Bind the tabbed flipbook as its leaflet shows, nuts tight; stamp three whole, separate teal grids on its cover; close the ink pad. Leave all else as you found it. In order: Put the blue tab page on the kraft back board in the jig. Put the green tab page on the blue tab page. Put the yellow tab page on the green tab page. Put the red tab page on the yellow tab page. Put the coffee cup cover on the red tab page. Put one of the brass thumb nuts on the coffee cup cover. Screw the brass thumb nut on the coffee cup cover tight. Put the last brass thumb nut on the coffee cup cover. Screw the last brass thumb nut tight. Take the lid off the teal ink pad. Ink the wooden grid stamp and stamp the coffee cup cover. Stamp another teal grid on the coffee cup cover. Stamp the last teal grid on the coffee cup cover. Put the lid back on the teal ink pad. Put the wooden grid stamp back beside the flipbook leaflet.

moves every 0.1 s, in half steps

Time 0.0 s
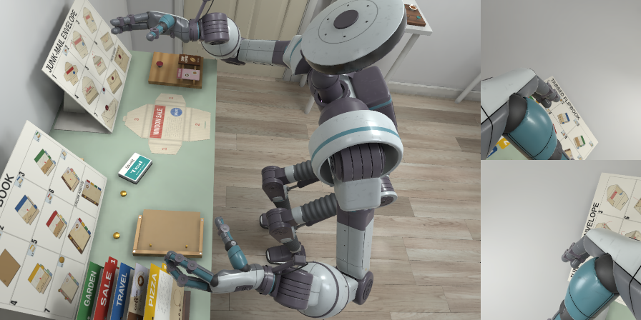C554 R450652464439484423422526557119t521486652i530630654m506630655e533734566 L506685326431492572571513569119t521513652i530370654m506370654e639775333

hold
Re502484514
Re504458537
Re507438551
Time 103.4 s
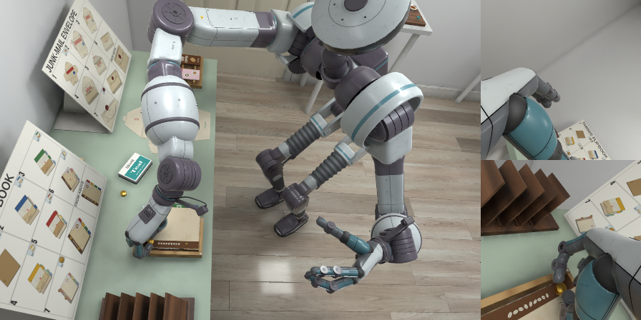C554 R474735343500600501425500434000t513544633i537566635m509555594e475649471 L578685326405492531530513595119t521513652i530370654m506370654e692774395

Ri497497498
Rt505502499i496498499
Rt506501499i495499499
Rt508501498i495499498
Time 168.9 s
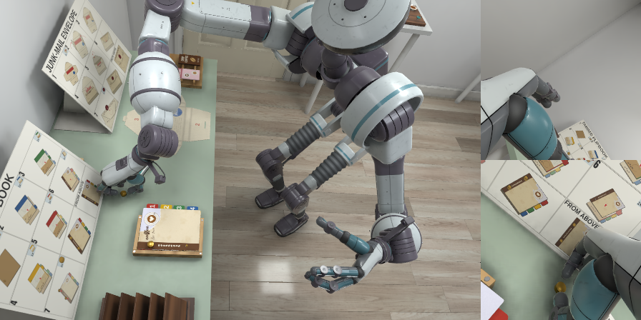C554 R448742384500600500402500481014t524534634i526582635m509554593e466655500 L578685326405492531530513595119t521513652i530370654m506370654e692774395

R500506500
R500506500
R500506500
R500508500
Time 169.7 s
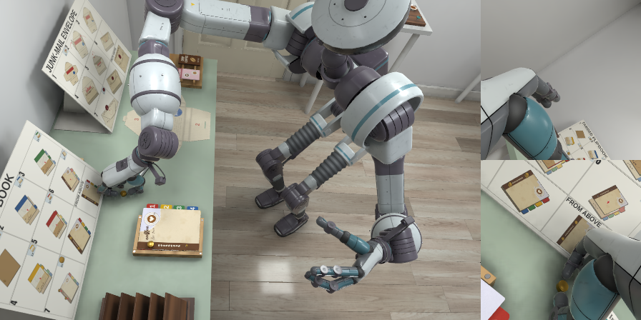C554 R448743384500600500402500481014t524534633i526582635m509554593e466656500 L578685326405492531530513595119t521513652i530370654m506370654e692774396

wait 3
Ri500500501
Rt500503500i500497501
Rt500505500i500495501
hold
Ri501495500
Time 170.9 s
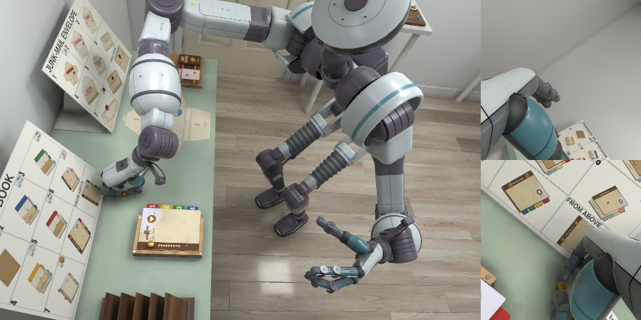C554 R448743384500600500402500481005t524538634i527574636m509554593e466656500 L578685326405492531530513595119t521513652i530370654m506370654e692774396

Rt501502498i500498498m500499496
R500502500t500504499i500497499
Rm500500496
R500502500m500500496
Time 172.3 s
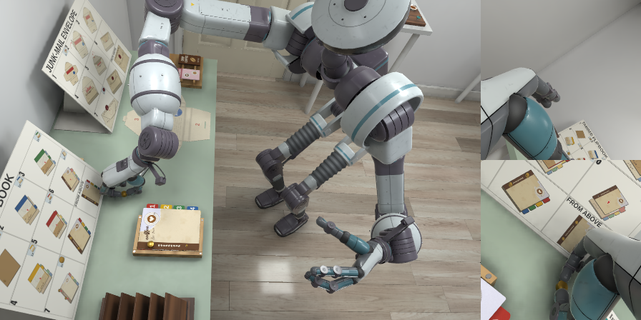C554 R448743384500600500402500481004t524540633i527573635m509555581e466656500 L578685326405492531530513595119t521513652i530370654m506370654e692774396

R500472500
R504456496500498500500
R515448489500494500500
R538454473500488500500
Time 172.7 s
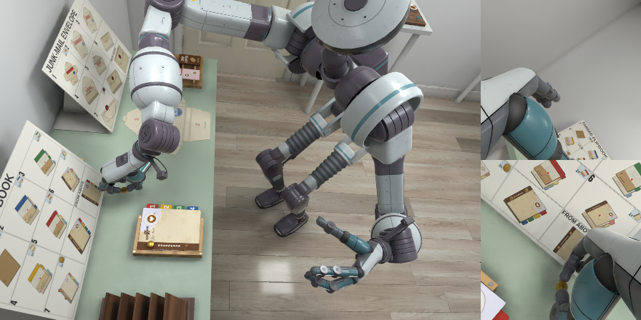C554 R450735382500600500402500478004t524540633i527573635m509555581e466652501 L578685326405492531530513595119t521513652i530370654m506370654e692774395

R562466455500480500500
R583480439500474500500
R591488431501470499500e512484445
R599492427501468499500
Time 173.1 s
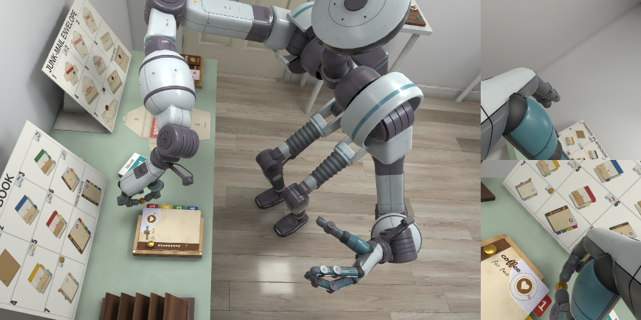C554 R467731370500600501408500460004t524540633i527573635m509555581e468649493 L577685326405492531530513595119t521513652i530370654m506370654e692774396

R599492427500470500500
R596498430500470500500
R590502432499472499500
R581504438499474499500
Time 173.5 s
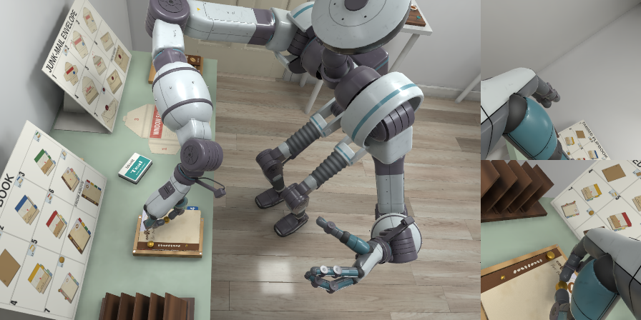C554 R486730356500600501418501443004t524540633i527573635m509555581e471648480 L578685326405492531530513595119t521513652i530370654m506370654e692774396

R571506444499476499500
R554504458499482499500
R535504473499488499500e509500475
R516504488
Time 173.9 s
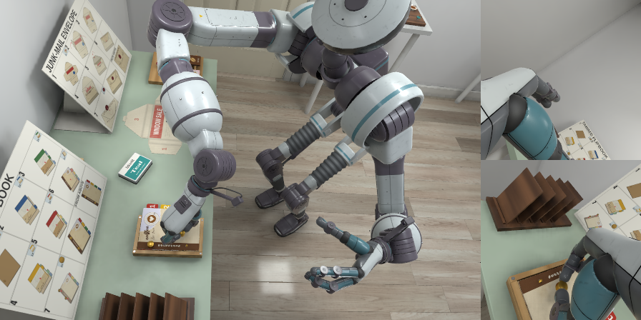C554 R496731349500600501425501434004t524540633i527573635m509555581e474649472 L578685326405492531530513595119t521513652i530370654m506370654e692774396

hold
hold
hold
R501500499
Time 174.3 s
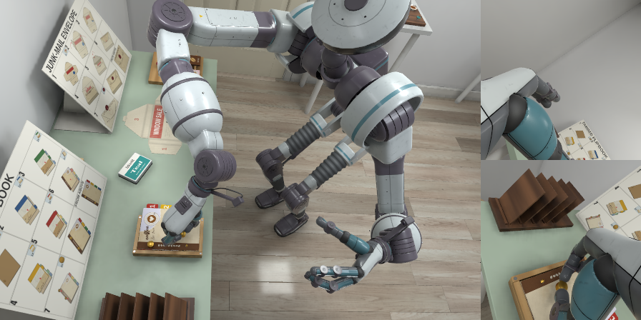C554 R496732348501600500425501434004t524540633i527573635m509555581e474649472 L578685326405492531530513595119t521513652i530370654m506370654e692774396

R504500493
R507502490
R507502490499500501500
R506502492
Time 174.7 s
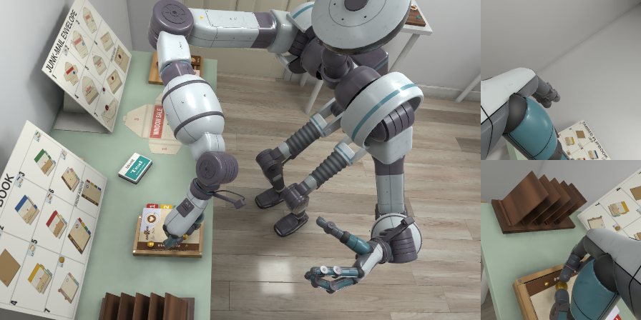C554 R497732347500600500425500433004t524540633i527573635m509555581e475650470 L578685326405492531530513595119t521513652i530370654m506370654e692774396

R506502492
R506504492
R506504489
R506502489
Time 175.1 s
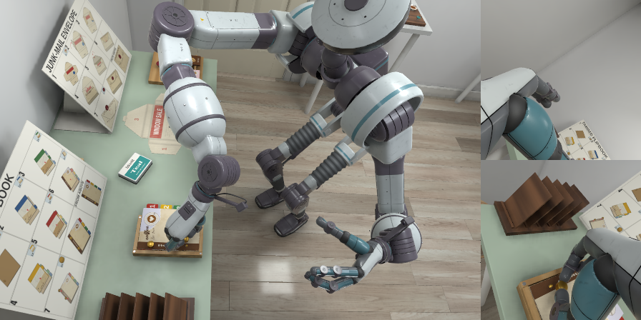C554 R499732345500600500425500434004t524540633i527573635m509555581e475650468 L578685326405492531530513595119t521513652i530370654m506370654e692774396

R507502490
R506502492
R506502492
R504504493
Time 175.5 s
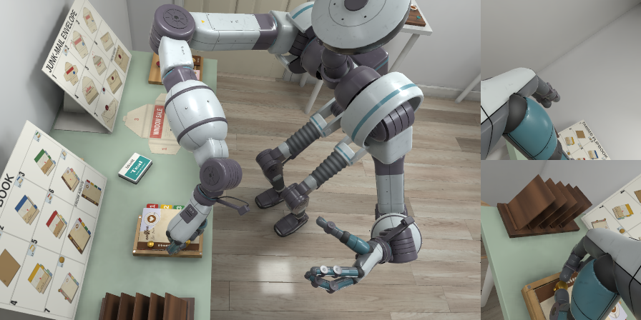C554 R500733343500600500425500434004t524540633i527573635m509555581e476651466 L578685326405492531530513595119t521513652i530370654m506370654e692774396

R504508496
R501508499
R500506500
R500504500
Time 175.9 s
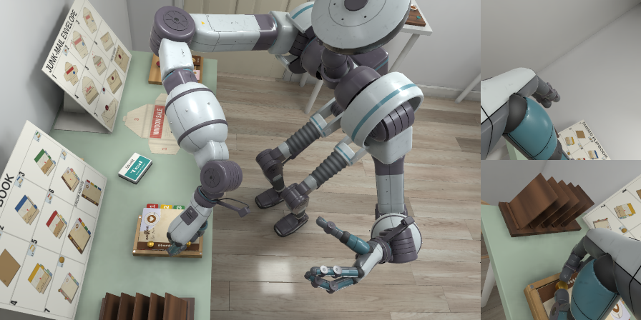C554 R500734343500600500425500434004t524540633i527573635m509555581e476651465 L578685326405492531530513595119t521513652i530370654m506370654e692774396

R500504500
R500504500
R500504500
R500504500
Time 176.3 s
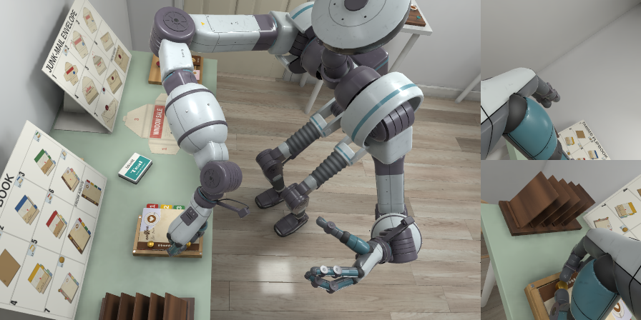C554 R500735343500600500425500434004t524540633i527573635m509555581e476652465 L578685326405492531530513595119t521513652i530370654m506370654e692774396

R500504500
R500504500
R500504500
R500504500
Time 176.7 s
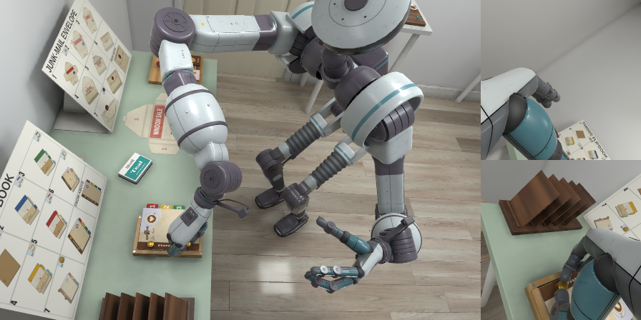C554 R500736343500600500425500434004t524540633i527573635m509555581e476652465 L578685326405492531530513595119t521513652i530370654m506370654e692774396

R500500500
hold
hold
hold
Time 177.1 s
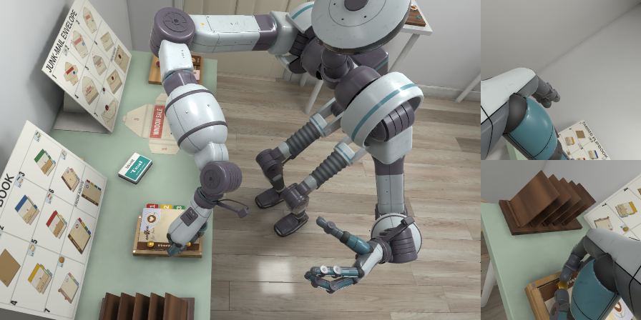C554 R500736343500600500425500434004t524540633i527573635m509555581e476652465 L578685326405492531530513595119t521513652i530370654m506370654e692774396

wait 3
R499500499
R496502498
hold
R496504498
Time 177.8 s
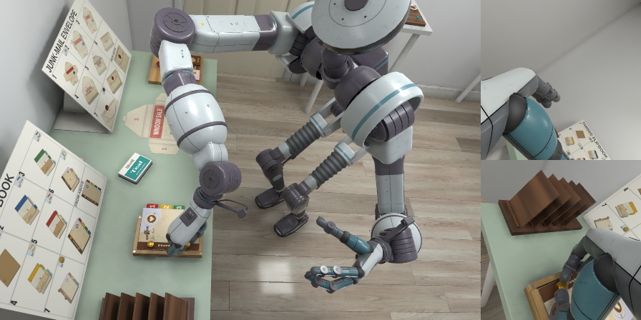C554 R500736342500600500425500434004t524540633i527573635m509555581e476653465 L578685326405492531530513595119t521513652i530370654m506370654e692774396

hold
R499502499
R500502500
R500504500
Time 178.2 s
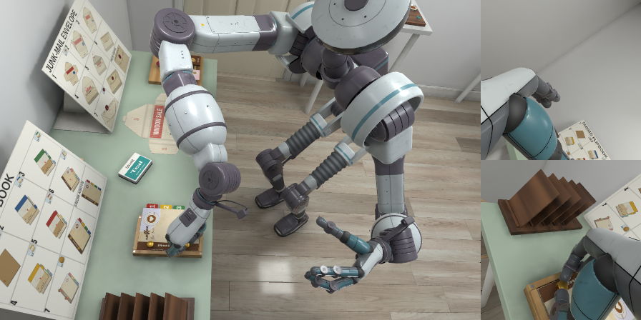C554 R499736342500600500425500434004t524540633i527573635m509555581e476653465 L578685326405492531530513595119t521513652i530370654m506370654e692774396

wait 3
R500500500t501502500i500498500
Rt500499500i500499500
Ri500501500
hold
Rt500499500i500501500
Rt500498500i500502500
hold
Rt500499500
R499498499t500501500i499502500m500499504
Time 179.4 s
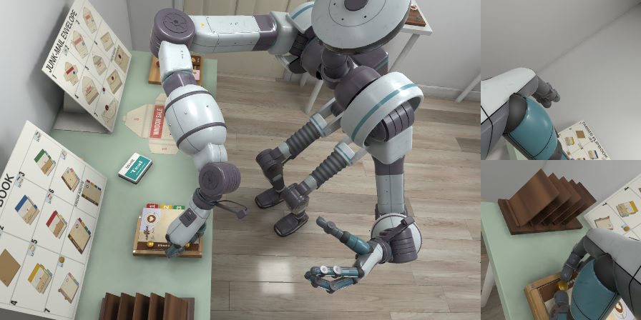C554 R499736342500600500425500434008t524537633i527576635m509555581e476653465 L578685326405492531530513595119t521513652i530370654m506370654e692774396

R500494497m500500507
R500492497m500500508
R500496497501500501500m500500506
hold
